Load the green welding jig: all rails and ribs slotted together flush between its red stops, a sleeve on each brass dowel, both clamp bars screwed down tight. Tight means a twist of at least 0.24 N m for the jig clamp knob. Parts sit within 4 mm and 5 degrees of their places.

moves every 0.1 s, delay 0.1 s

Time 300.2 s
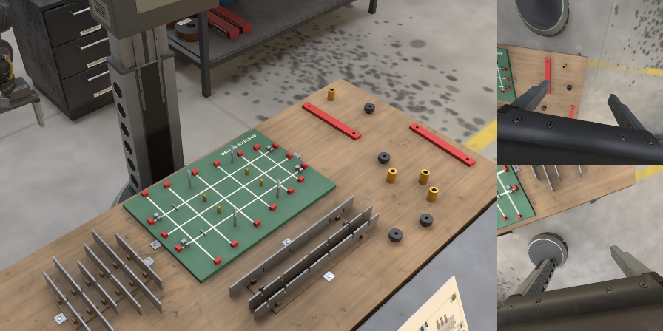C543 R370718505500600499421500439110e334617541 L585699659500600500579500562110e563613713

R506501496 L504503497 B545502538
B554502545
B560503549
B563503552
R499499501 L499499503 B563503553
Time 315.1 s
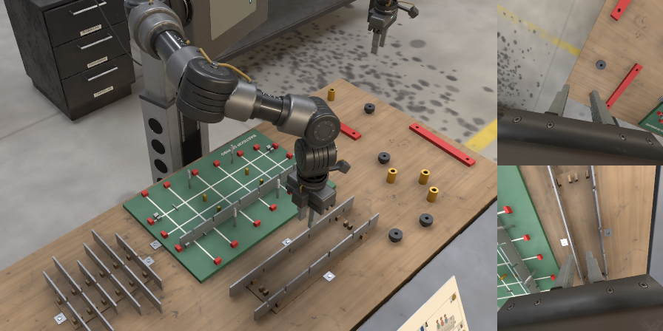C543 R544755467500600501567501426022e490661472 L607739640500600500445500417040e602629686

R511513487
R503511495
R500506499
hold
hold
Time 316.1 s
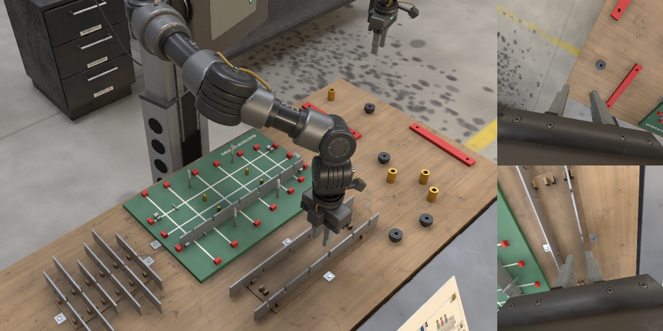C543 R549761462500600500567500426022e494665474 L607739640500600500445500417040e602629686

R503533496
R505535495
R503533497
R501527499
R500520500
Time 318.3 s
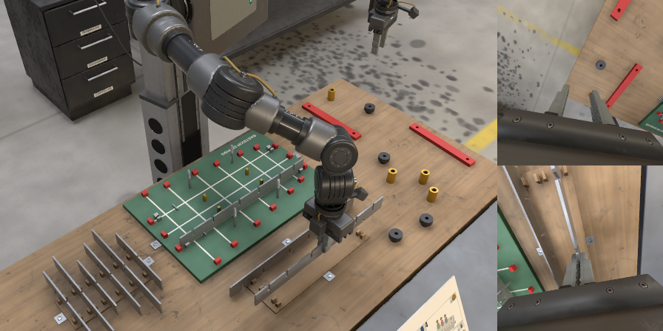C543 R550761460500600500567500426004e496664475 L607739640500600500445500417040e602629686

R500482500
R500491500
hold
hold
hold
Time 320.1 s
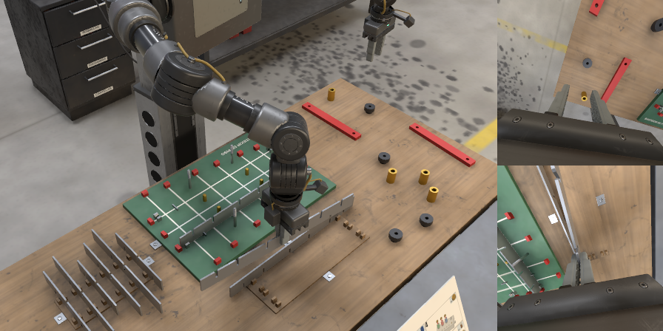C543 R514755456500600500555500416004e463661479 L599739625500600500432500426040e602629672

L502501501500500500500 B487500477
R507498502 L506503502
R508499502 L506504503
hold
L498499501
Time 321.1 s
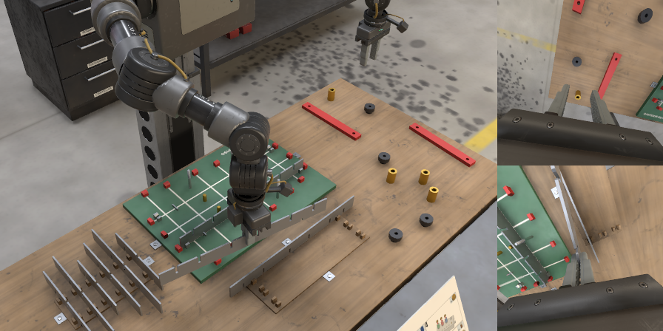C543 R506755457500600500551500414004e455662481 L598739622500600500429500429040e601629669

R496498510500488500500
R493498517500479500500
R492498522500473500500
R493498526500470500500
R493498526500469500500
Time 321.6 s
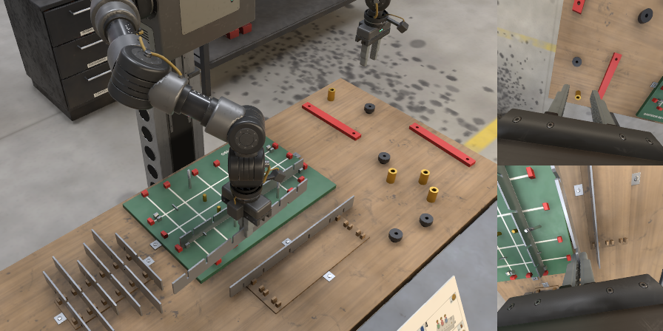C543 R504755465500600500579500439004e450659480 L597739622500600500429500429040e601629669

R493498526501469500500
R492498526501469500500e493491499
R491499526500469500500e496491500
R492498526500469500500e496491500
R493498527501469500500e499492501
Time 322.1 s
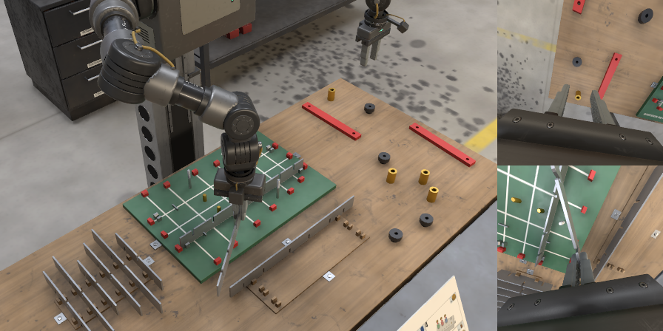C543 R500755478500600500600500491004e447655479 L597739622500600500429500429040e601629669

R492498526501469500500e499493501
R492499526500469500500e499493501
R492498526500469500500e498499500
R492499527501469500500e497503499
R492498526501469500500e500503500
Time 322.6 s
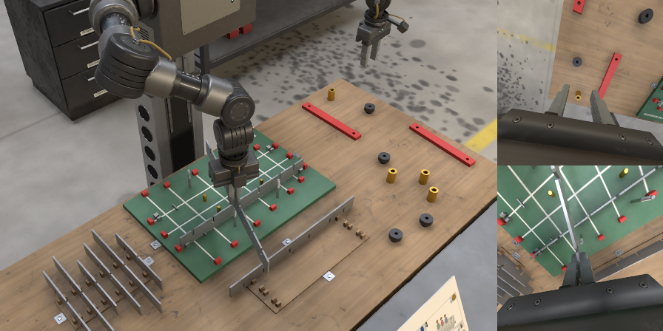C543 R496755491500600500589500545004e446653479 L597739622500600500429500429040e601629669

R492499526500468500500
R493499526500469500500
R493499526501469500500
R493498526501469501500
R492498526500469501500
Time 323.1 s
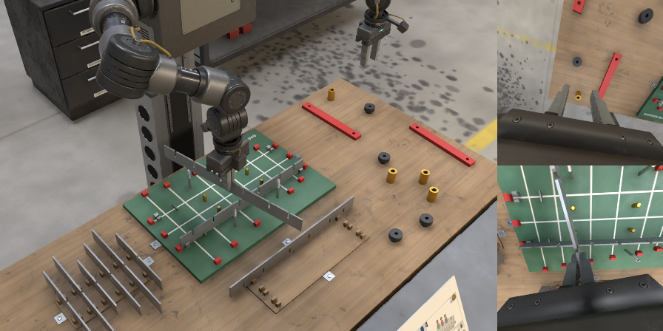C543 R492756504500600500550500586004e448653480 L597739622500600500429500429040e601629669

R492499526500469500500e510496504
R492499526501469500500e511496505
R492498526501469500500e511497505
R493498526500469500500e512499504
R493499526500469500500e516500506
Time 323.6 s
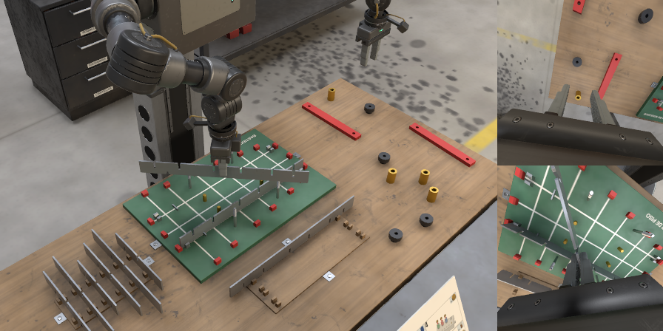C543 R489756517500600500497500600004e453652482 L597739622500600500429500429040e601629669

R492499526500468500500e517499507
R492500526500469500500
R492505526501470500500
R493510523501473501500
R494518518500478500500
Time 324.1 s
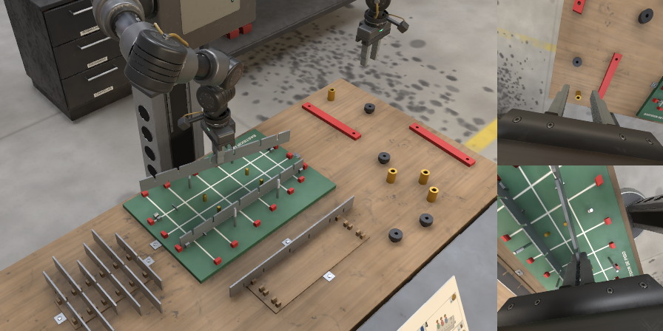C543 R485759529500600500445500584004e462655484 L597739622500600500429500429040e601629669

R496524513500484500500
R498522507500492500500
R499514502
R499506500
hold
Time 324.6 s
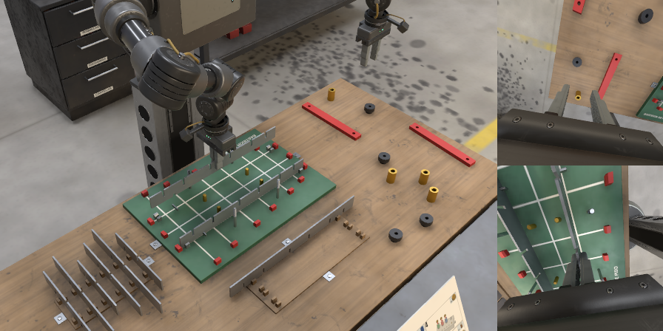C543 R484768532500600500433500575004e465665485 L597739622500600500429500429040e601629669

hold
hold
R500498501500499500500
hold
hold
hold
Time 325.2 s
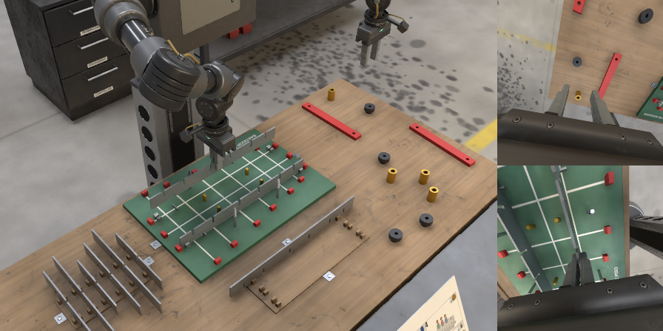C543 R484768533500600500433500574004e465665485 L597739622500600500429500429040e601629669

R500505499
R500512499500499500500e493520496
R499516499
R499514499
R499513500
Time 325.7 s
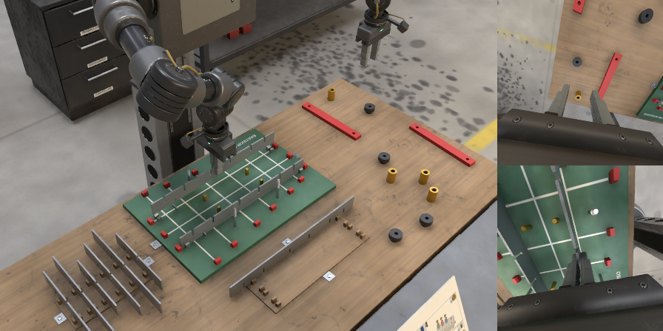C543 R484774532499600500432500573004e463672485 L597739622500600500429500429040e601629669

R500512501
R500510501
R500508500
hold
R500500501500499499500
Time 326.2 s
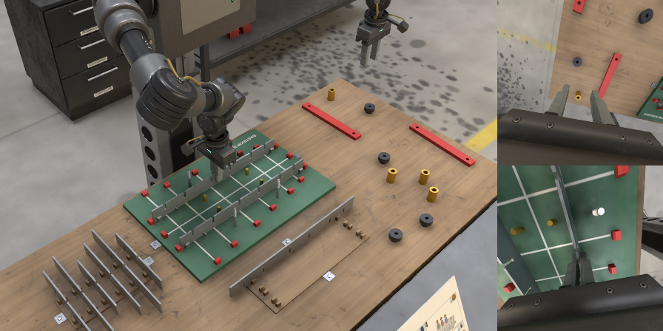C543 R484779532500600500432500574004e463677485 L597739622500600500429500429040e601629669

hold
hold
hold
R500501500500500500514
hold
hold
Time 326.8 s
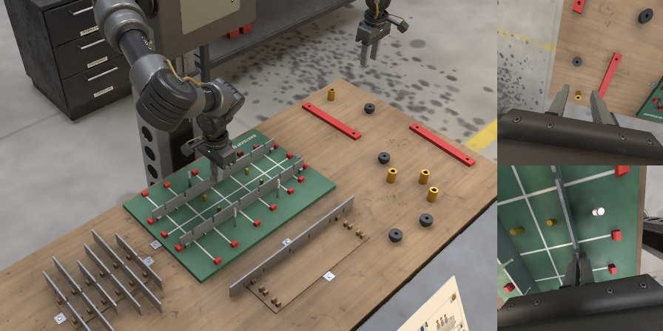C543 R484779532500600500432500574005e463677485 L597739622500600500429500429040e601629669

hold
hold
hold
R499494500
R499484500
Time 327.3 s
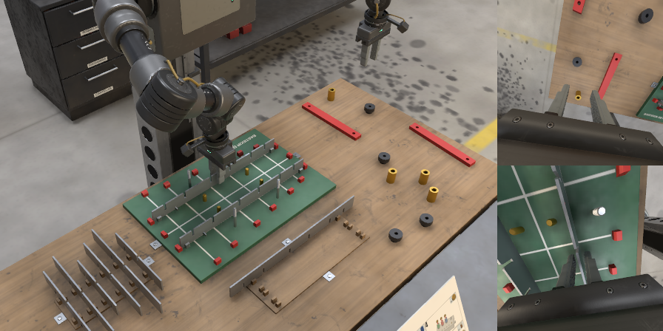C543 R484779532500600500432500574018e463677485 L597739622500600500429500429040e601629669

R500468500
R499451499500501500500
R491447489500507500510e483448493
R479458473500518500500
R467476457500528501500
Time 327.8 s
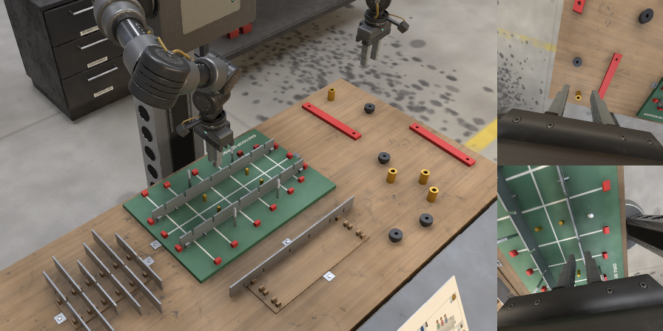C543 R481758528501600499441501580027e455658482 L598739622500600500429499429040e601629669

R461490449501533501500
R459497446501535500500e414503487
R458499447500536500500e411509493
R459499448499536500500e418507501
R460498448499535501500
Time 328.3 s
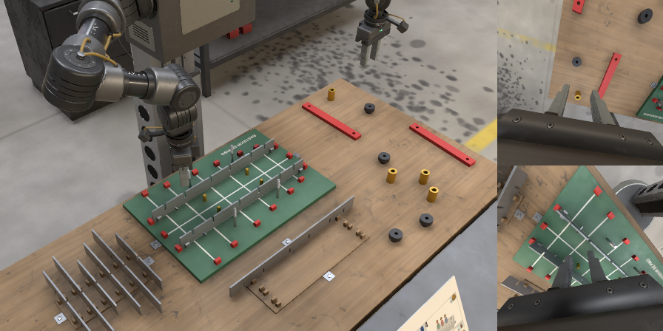C543 R460756502500600500496500600028e413658476 L597739622500600500429500429040e601629669

R460498447499536500500
R459499447500536500500
R460499448500535500500
R462499450499533501500
R468502457499528501500
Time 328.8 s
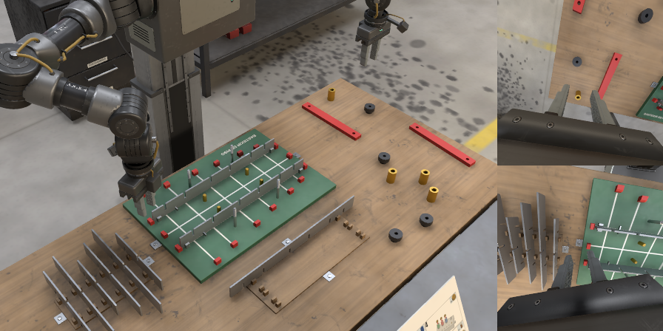C543 R440755475500600501555499584028e386661483 L597739622500600500429500429040e601629669

R476508467499522501500e488503505
R484512477499515500500
R492513488499508500500
R497510496
hold
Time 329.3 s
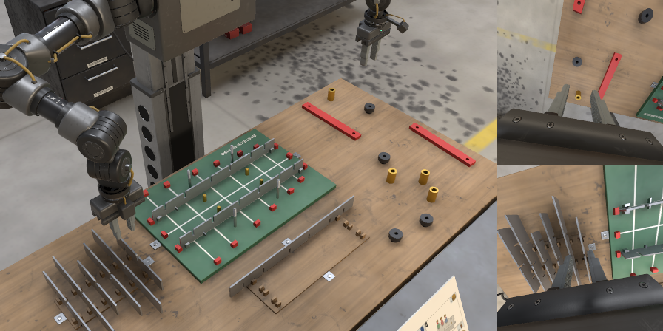C543 R433760465500600500573500568028e382663484 L597739622500600500429500429040e601628668

hold
hold
R504510498
R508522495500501500500e513512494
R510532493e519517492
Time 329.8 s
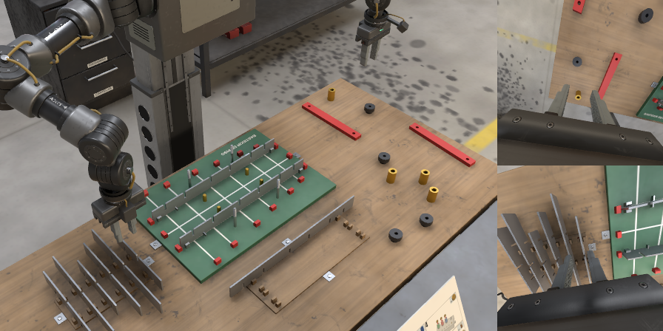C543 R434764464500600500573500568028e385665483 L597739622500600500429500429040e601629668

R510535492500501500500e520518492
R508532495500501500500
R503529499
R501520500
R499515500
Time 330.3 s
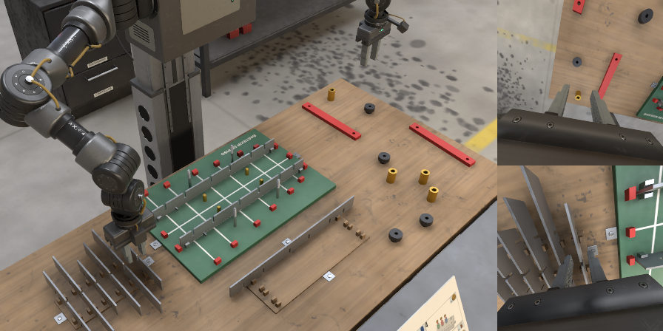C543 R437779462499600500574500567028e393672480 L597739622500600500429500429040e601629669

R499508500
hold
hold
R500499500500500500472
hold
hold
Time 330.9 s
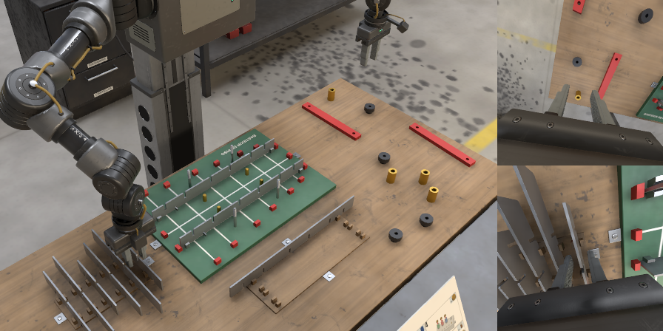C543 R437781462500600500574500567021e393673480 L597739622500600500429500429040e601629669

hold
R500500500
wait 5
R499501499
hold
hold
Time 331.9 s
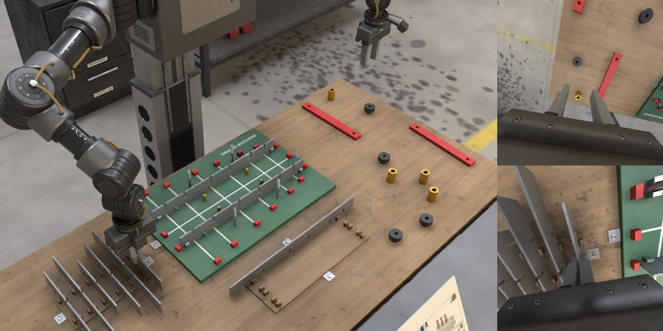C543 R437781462500600500574500567004e393673480 L597739622500600500429500429040e601629669

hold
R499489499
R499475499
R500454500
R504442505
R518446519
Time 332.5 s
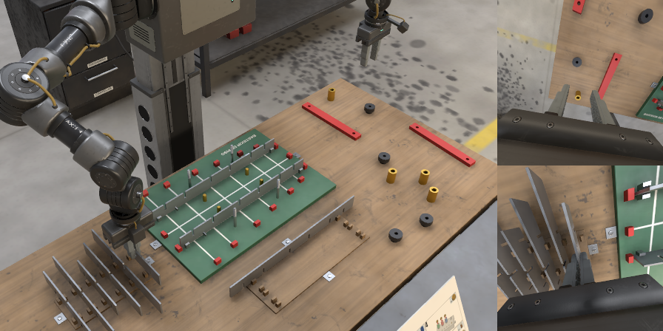C543 R437769462500600500574500567005e388667482 L597739622500600500429500429040e601629669

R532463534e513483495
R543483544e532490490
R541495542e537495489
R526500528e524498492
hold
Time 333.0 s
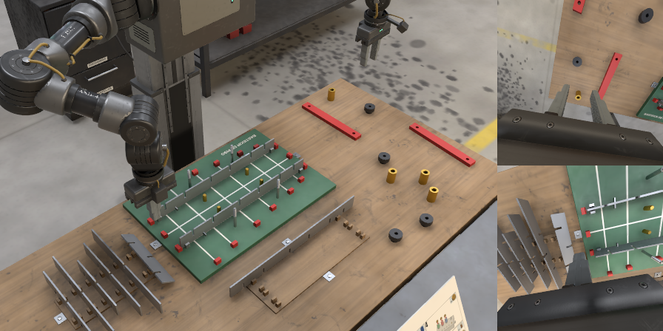C543 R453756479499600500574501567000e399662478 L598739622500600500429500429040e601629669

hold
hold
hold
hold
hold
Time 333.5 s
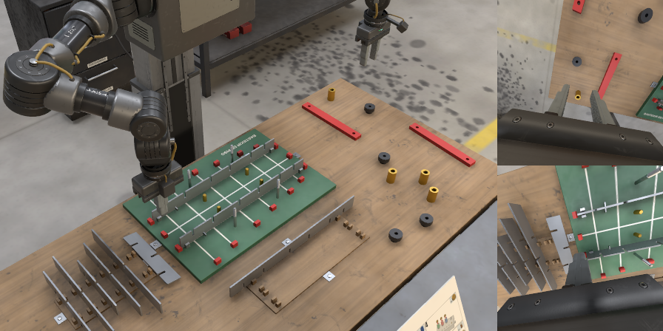C543 R454756480500600500574500567000e399662478 L597739622500600500429500429040e601628668

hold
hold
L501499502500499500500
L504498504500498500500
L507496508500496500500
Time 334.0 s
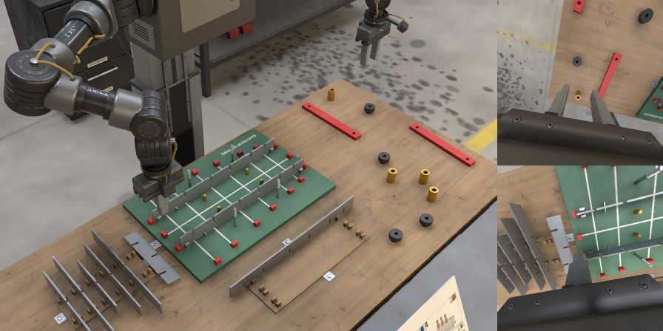C543 R454756480500600500574500567000e399662478 L598739622500600500430500429040e601628669

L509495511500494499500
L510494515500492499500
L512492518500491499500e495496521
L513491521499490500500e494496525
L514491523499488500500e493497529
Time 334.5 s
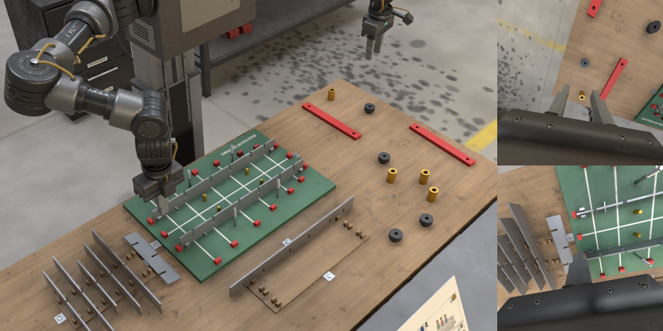C543 R454756480500600500574500567000e399662478 L603736629501600500439500421040e599627679

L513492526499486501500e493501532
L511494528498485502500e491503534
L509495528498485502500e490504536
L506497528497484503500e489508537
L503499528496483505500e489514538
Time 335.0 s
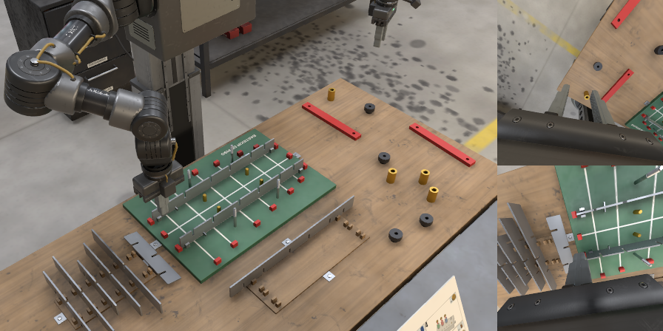C543 R454756480500600500574500567000e399662478 L608733642499600496460496408040e595629697

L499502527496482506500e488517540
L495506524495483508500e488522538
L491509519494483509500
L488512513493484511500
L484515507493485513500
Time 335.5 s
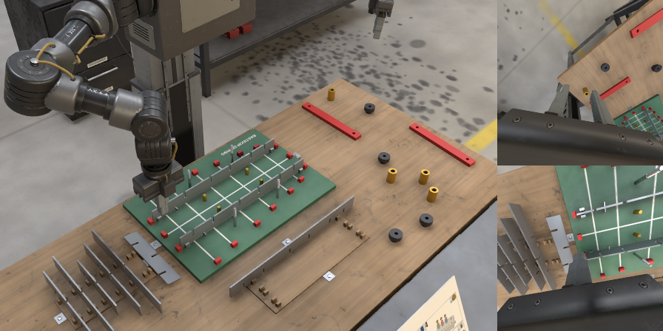C543 R454756480500600500574500567000e399662478 L606735654489598484491483402040e588641716

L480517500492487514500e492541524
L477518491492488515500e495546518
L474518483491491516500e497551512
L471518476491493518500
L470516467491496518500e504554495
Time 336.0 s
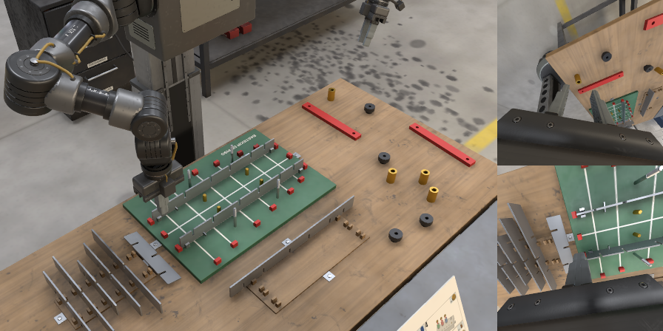C543 R454756480500600500574500567000e399662478 L595743651469589466517470406040e586664724

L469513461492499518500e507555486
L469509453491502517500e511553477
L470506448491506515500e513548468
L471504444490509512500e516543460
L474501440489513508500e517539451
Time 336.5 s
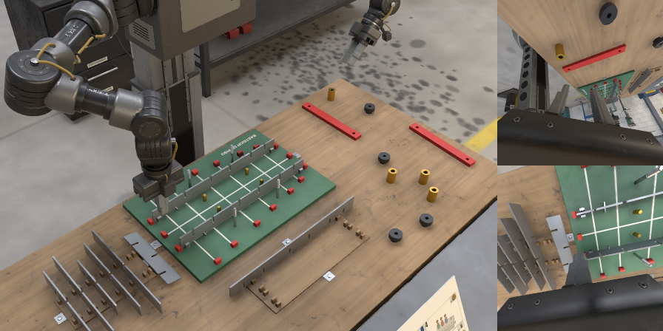C543 R454756480500600500574500567000e399662478 L580749629444570456524463410040e592689711

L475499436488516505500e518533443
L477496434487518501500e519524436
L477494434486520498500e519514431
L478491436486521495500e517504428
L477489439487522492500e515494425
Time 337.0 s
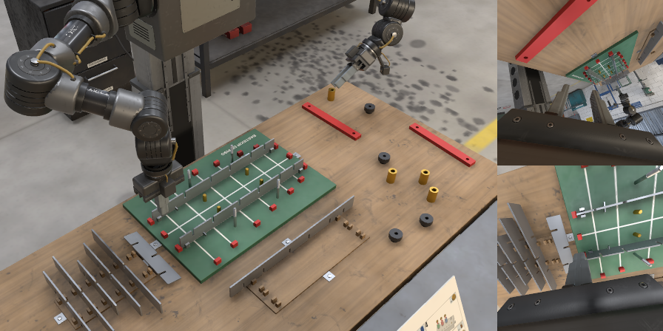C543 R454756480500600500574500567000e399662478 L568748596428558462499444417040e601700678

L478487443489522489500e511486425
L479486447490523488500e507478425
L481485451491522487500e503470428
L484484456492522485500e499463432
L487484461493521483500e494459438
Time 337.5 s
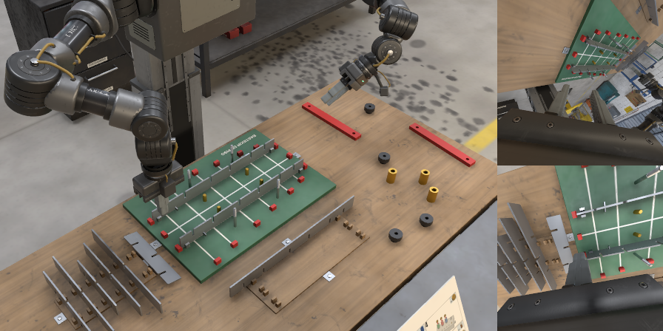C543 R454756480500600500574500567000e399662478 L558741569428567479458435437040e604688642

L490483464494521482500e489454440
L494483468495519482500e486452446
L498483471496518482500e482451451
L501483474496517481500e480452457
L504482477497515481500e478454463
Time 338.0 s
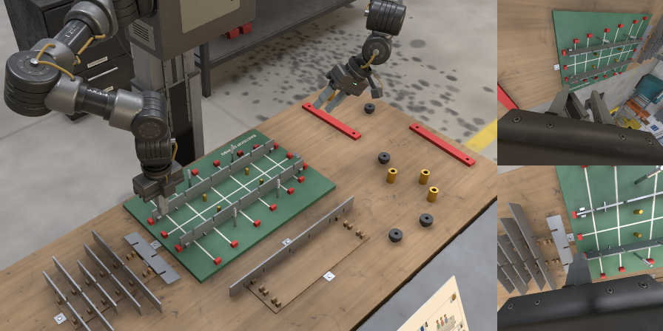C543 R454756480500600500574500567000e399662478 L554733552447585495422449463040e597665615

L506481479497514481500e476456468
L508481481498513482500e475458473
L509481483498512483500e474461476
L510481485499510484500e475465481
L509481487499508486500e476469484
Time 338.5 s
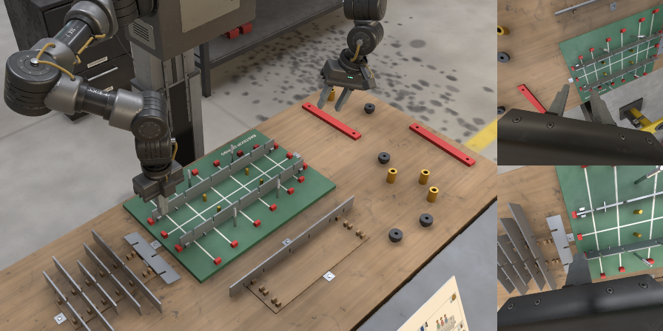C543 R454756480500600500574500567000e399662478 L558723542475597500404475485040e584644601

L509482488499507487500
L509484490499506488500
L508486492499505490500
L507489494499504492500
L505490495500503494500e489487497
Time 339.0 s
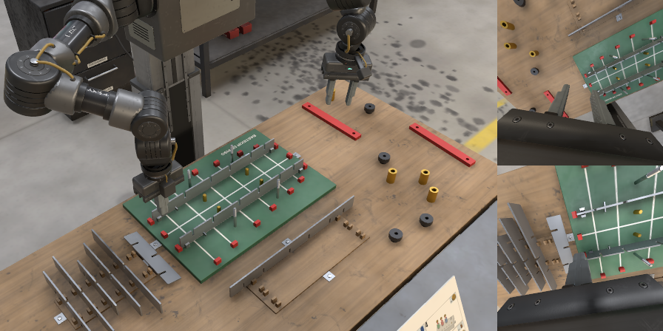C543 R454756480500600500574500567000e399662478 L562715537495600500400495496040e575634596

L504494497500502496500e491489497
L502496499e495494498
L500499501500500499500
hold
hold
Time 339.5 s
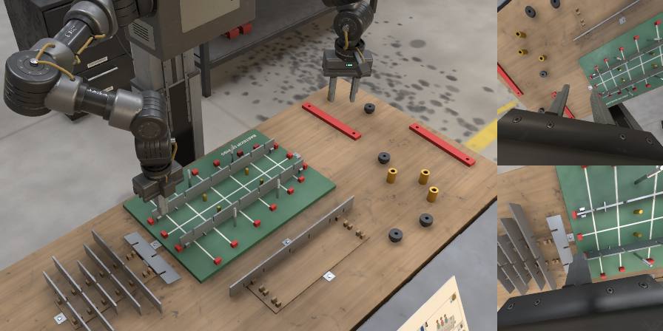C543 R454756480500600500574500567000e399662478 L563713536500600500400500498040e573632595

L501500500
R499501499500500500540
R497505491498500502540
R495511481496500504540
R493515472495500506540
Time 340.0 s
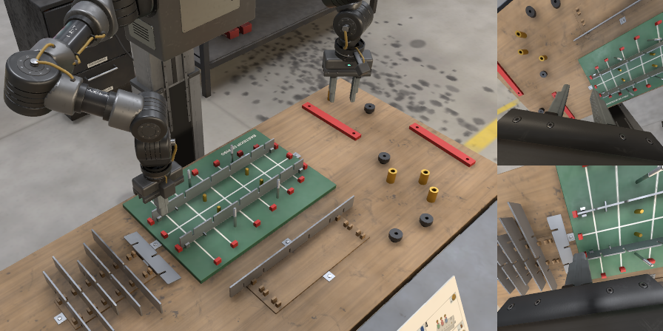C543 R453758478498600499574502567012e401663478 L563713536500600500400500498040e573632595

R491517468494500506530
R493514474495500505500
R495509483496499503500
R498503492
R499501498499500501500
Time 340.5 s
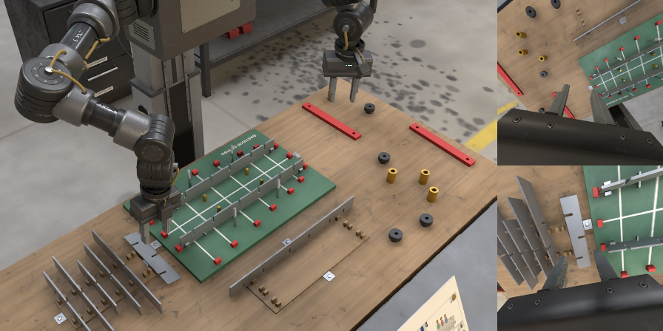C543 R450764466490599491573513567049e405665477 L564713536500600500400500498040e573632595

hold
hold
hold
R499509500
R498519500500501500500
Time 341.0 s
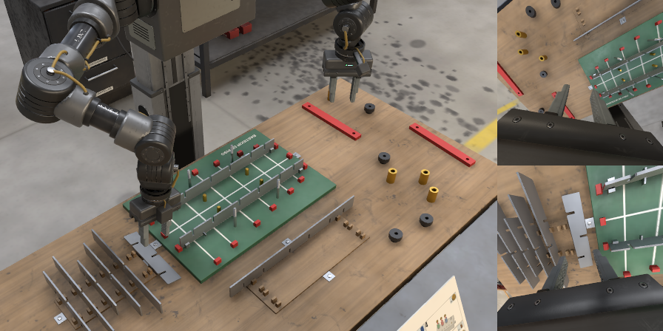C543 R450765465489599491573514567049e406666477 L564713536500600500400500498040e573632595

R497529500
R497532499499502499500
R497529499
R497522499
R498517500500500500500e505507500
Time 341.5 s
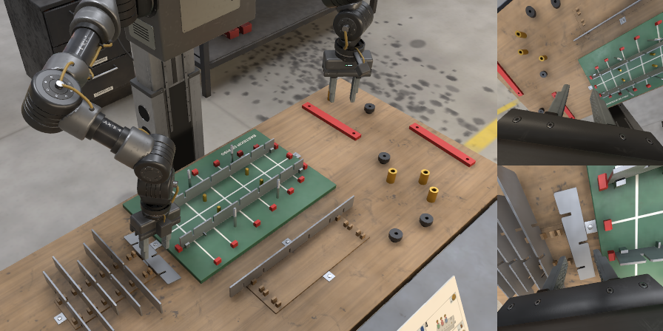C543 R449779465490599490575514565049e407674477 L563713536500600500400500498040e573632595

R499514499e505506500
R499512499e504506500
R499510499e503505500
R499506500
hold
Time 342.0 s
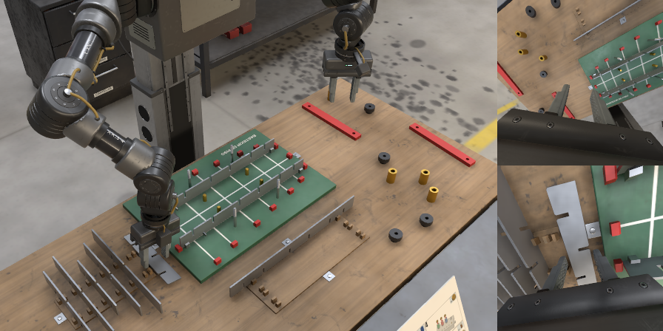C543 R448785464489599491575514565049e409676477 L564713536500600500400500498040e573632595

hold
R499501501500500500460
R499501501500500500460
R500501501500500501460
R500501500500500501460
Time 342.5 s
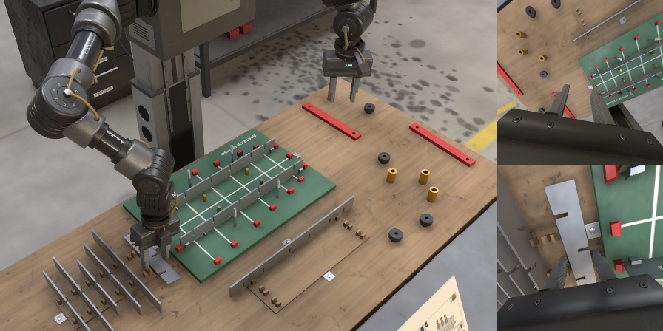C543 R448785465490599490575514565040e409676477 L564713536500600500400500498040e573632595

hold
hold
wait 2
R499490500500500500500
R499479500
R500466500
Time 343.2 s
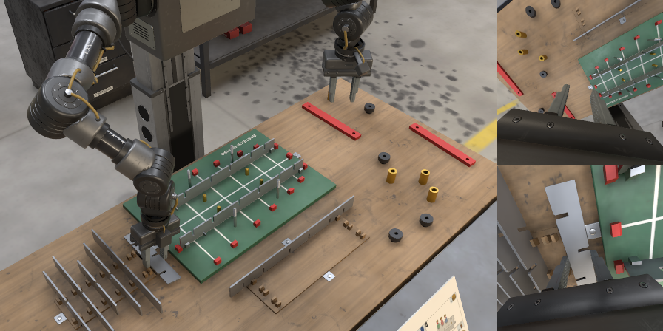C543 R448783465490599491575514565039e408674477 L564713536500600500400500498040e573632595

R500459501
R500455501
R501456501
R503458502501501500500
R507459505501503500500e501480501
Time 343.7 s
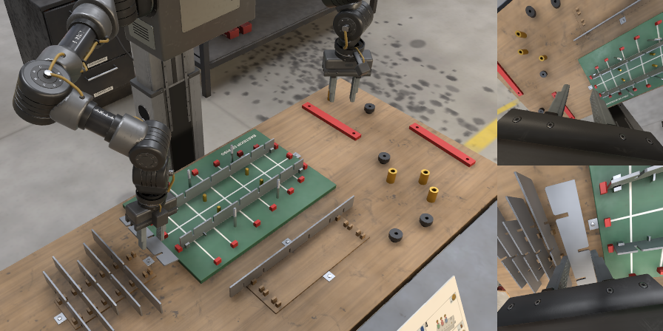C543 R448763465490599490575514565039e402664477 L563713536500600500400500498040e573632595

R517467514501507500500e510479498
R527474523501510499500e523478497
R540478532502514498500e535478496
R547479537502518497500e543475498
R552478542502520497500e547478499
